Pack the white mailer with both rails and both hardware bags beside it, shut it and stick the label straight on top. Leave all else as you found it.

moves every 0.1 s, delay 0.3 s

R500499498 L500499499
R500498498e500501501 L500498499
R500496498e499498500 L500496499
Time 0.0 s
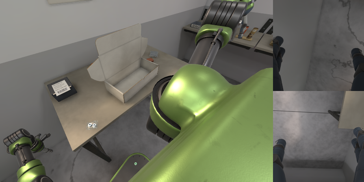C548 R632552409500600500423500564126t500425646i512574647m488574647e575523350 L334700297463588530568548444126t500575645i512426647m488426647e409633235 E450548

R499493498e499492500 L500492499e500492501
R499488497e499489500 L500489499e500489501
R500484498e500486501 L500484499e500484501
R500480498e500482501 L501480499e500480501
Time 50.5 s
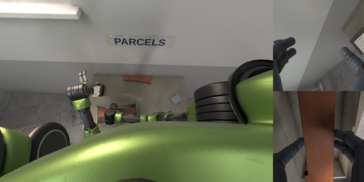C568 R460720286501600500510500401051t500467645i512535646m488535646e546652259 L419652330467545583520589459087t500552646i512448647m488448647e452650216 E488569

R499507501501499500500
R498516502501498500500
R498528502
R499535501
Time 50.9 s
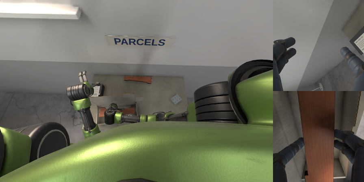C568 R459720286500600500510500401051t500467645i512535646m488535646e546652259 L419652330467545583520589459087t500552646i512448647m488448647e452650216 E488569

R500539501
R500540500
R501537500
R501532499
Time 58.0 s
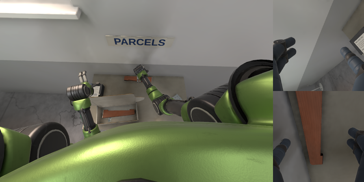C568 R510727378500600500496500400112t500435645i512564647m488564647e543648284 L419652330467545583520589459087t500552646i512448647m488448647e452650216 E488569

R500515500500501500500t500508502i500494501m500494501
R500527500t500503500i500498500m500498500
R500537501t500509501i500493501m500493501
R500540500t500498499i500500499m500500499
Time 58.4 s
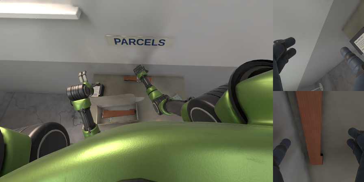C568 R510729378500600500496500400108t500438646i512563647m488563647e543648285 L419652330467545583520589459087t500552646i512448647m488448647e452650216 E488569

R500536500
R501530500
R501523499
R501516499i500501500m500501500
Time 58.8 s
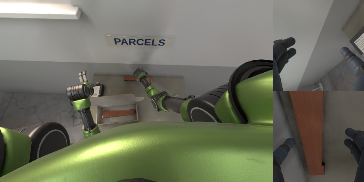C568 R509741378501600500496500400102t500440646i512559647m488559647e540645291 L419652330467545583520589459087t500552646i512448647m488448647e452650216 E488569

hold
hold
hold
Rt500505500i500494500m500494500
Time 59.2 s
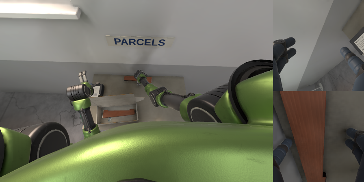C568 R510748378500600500496500400105t500438645i512561646m488561646e538643296 L419652330467545583520589459087t500552646i512448647m488448647e452650215 E488569

hold
Rt500505500m500494500
Rt500506500i500494500m500494500
Rt500506500i500494500m500494500
Rt500506500i500494500m500494500
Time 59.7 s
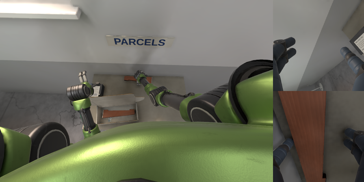C568 R510748378500600500496500400096t500443645i512556646m488556646e538643296 L419652330467545583520589459087t500552646i512448647m488448647e452650216 E488569

Rt500500501i500494500m500494500
Rt500499500i500494500m500494500
Rt500498500i500494500m500494500
Ri500494500m500494500
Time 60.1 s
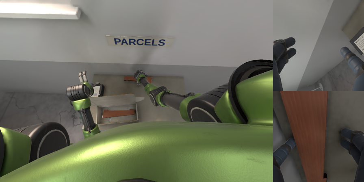C568 R510748378500600500496500400084t500448645i512550646m488549646e538643296 L419652330467545583520589459087t500552646i512448647m488448647e452650216 E488569

Ri500495500m500494500
Ri500495500m500495500
Ri500495500m500495500
Ri500495500m500495500
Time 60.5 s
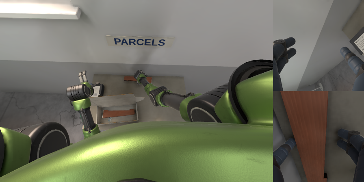C568 R510748378500600500496500400079t500446645i512543646m488543646e538643296 L419652330467545583520589459087t500552646i512448647m488448647e452650216 E488569

Ri500495500m500495500
Ri500495500m500495500
Ri500495500m500495500
Ri500495500m500495500
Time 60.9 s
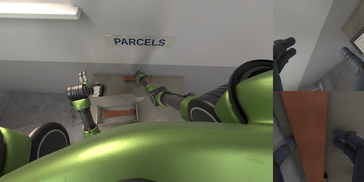C568 R510748378500600500496500400074t500446645i512538646m488537646e538643296 L419652330467545583520589459087t500552646i512448647m488448647e452650216 E488569

Ri500495500m500495500
Ri500495500m500496500
Ri500495500m500495500
Ri500495500m500496500
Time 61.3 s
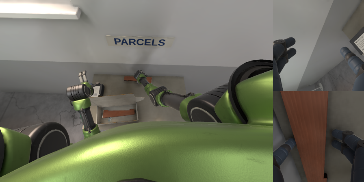C568 R510748378500600500496500400069t500446645i512532646m488532646e538643296 L419652330467545583520589459087t500552646i512448647m488448647e452650216 E488569

Ri500495500m500496500
Ri500495500m500496500
Ri500496500m500496500
Ri500496500m500496500
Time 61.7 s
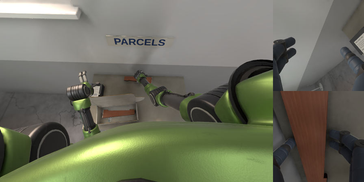C568 R510748378500600500496500400063t500446645i512527646m488527646e538643296 L419652330467545583520589459087t500552646i512448647m488448647e452650216 E488569

Ri500496500m500496500
Ri500496500m500496500
Ri500499500m500496500
Ri500501500m500496500
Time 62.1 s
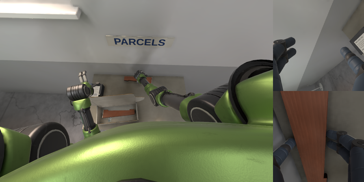C568 R510748378500600500496500400059t500446645i512522646m488522646e538643296 L419652330467545583520589459087t500552646i512448647m488448647e452650216 E488569

Rm500496500
Rm500496500
Rt500501500i500499500m500501500
Rt500512500i500492498m500494498
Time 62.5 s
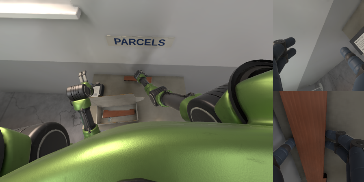C568 R510748378500600500496500400057t500446645i512522647m488518646e538643296 L419652330467545583520589459087t500552646i512448647m488448647e452650216 E488569

Rt500522499i500485495m500487495
Rt500528497i500482493m500482492
Rm500481492
R500499499t500527497i500480493m500479492
hold
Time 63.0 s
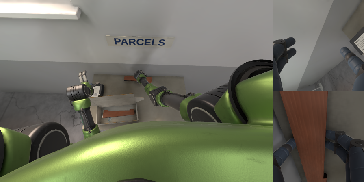C568 R510748378500600500496500400051t500450645i512520646m488518646e538643296 L419652330467545583520589459087t500552646i512448647m488448647e452650216 E488569

hold
R499488498
R498475497
R494456494501500499500
R490441489
R486433483500499499500
R484430479500499499500
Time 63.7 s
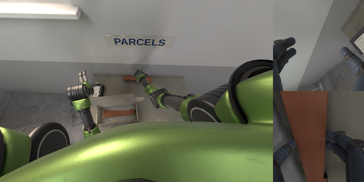C568 R509742377501600500495500400051t500450645i512520646m488518646e540645290 L419652330467545583520589459087t500552646i512448647m488448647e452650215 E488569

R483432476
R482433473500499498500
R482435470
R482436467499499499500
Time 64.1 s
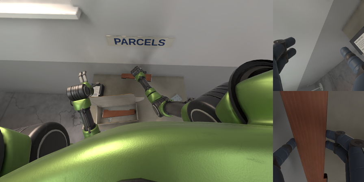C568 R504719372502600501496501400051t500450645i512520646m488518646e544649279 L419652330467545583520589459087t500552646i512448647m488448647e452650216 E488569

R482437463499499500500
R483438461
R484441457500498500500
R485443455
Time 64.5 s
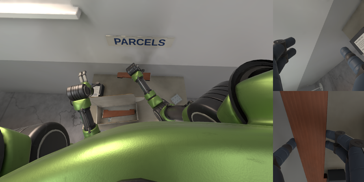C568 R499700363503600501497501400051t500450645i512520646m488518646e545651274 L419652330467545583520589459087t500552646i512448647m488448647e452650216 E488569

R487446452499498501500
R488448449
R489451446499498502500
R489455443
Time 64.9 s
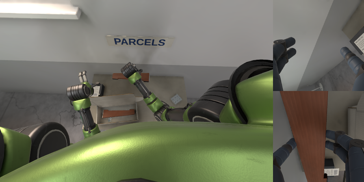C568 R493678346503600501499501400051t500450645i512520646m488518646e546651268 L419652330467545583520589459087t500552646i512448647m488448647e452650216 E488569

R490460439499498502500
R491465436499498503500
R491474432499497503500
R491485430499497504500
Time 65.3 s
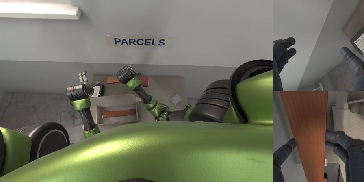C568 R489663328501600501502501400051t500450645i512520646m488518646e547652264 L419652330467545583520589459087t500552646i512448647m488448647e452650216 E488569

R489500430499497504500
R488515433499497504500
R484532441
R481545451499498502500
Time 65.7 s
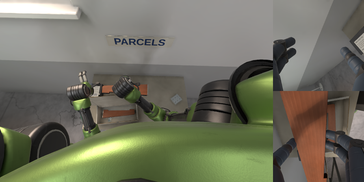C568 R486657305497600500505501400051t500450645i512520646m488518646e552652260 L419652330467545583520589459087t500552646i512448647m488448647e452650216 E488569

R477556463500498501500
R474562473
R472566483500499500500
R470567491500499499500
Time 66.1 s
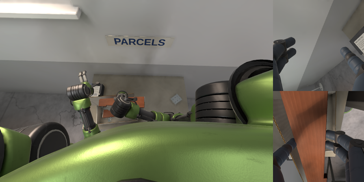C568 R480670287494600500508500400051t500450645i512520646m488518646e560652258 L419652330467545583520589459087t500552646i512448647m488448647e452650216 E488569

R470568497500499499500
R470568502500499498500
R470567505500500498500
R472564507501500497500
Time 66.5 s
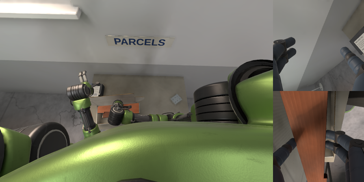C568 R470692283496600500510500400051t500450645i512520646m488518646e559652258 L419652330467545583520589459087t500552646i512448647m488448647e452650216 E488569

R478554507
R486542506501500498500
R493525503
hold
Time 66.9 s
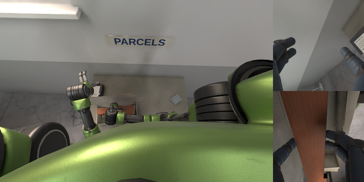C568 R461713285500600500510500400051t500450645i512520646m488518646e549652259 L419652330467545583520589459087t500552646i512448647m488448647e452650216 E488569

hold
hold
hold
hold
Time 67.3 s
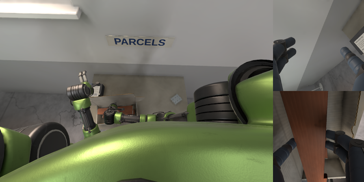C568 R459720286501600500510500400051t500450645i512520646m488518646e546652259 L419652330467545583520589459087t500552646i512448647m488448647e452650216 E488569

R504509499500498500500
R507519498501497500500
R507532498
R505539498
R502541499
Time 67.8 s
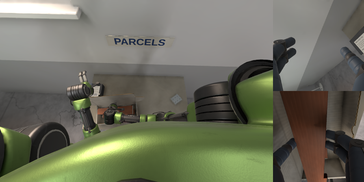C568 R460721286500600500511500401051t500450645i512520646m488518646e547652259 L419652330467545583520589459087t500552646i512448647m488448647e452650216 E488569

R501539499
R500531499
R501523499t500520499i500485495m500483494
R501513499t500507500i500495498m500494498
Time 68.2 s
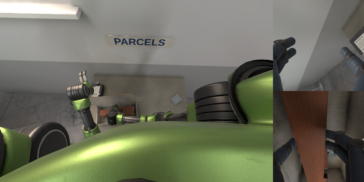C568 R461735285501600501513501401051t500450645i512520646m488518646e544652259 L419652330467545583520589459087t500552646i512448647m488448647e452650216 E488569

Rt500499500i500501500m500501500
Rt500498500i500502500m500502500
Rt500497500i500503500m500503500
Rt500496500i500504500m500504500
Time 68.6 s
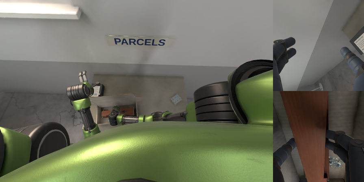C568 R461742285501600501512501401052t500449645i512520646m488518647e541651260 L419652330467545583520589459087t500552646i512448647m488448647e452650216 E488569

Rt500489500i500519500m500519500
Rt500493500i500523500m500525500
Rt500498501
Rt500504500
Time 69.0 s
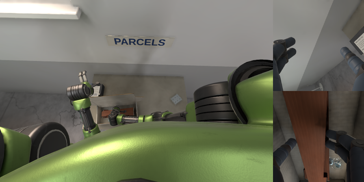C568 R461742285500600501512501401060t500446645i512524647m488522647e541651260 L419652330467545583520589459087t500552646i512448647m488448647e452650216 E488569

Rt500506500
Rt500507500
Rt500507500
Rt500507500
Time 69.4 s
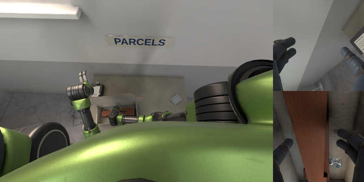C568 R461742285501600501512501401085t500442646i512545647m488545647e541651260 L419652330467545583520589459087t500552646i512448647m488448647e452650216 E488569

hold
Rt500504500
Rt500503500
Rt500503500
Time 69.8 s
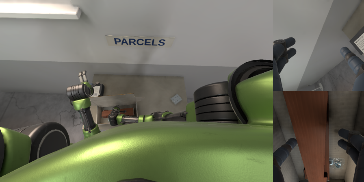C568 R461742285501600501512501401079t500450645i512546647m488546647e541651260 L419652330467545583520589459087t500552646i512448647m488448647e452650216 E488569

hold
Rt500501500
Rt500499500
Rt500499500
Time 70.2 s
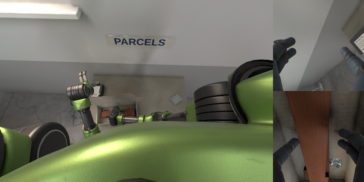C568 R461742285501600501512501401075t500453645i512546647m488546647e541651260 L419652330467545583520589459087t500552646i512448647m488448647e452650216 E488569

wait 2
R501489500
R502477500
R506461499499504501500
R514451497499510501500
R530450495500518501500
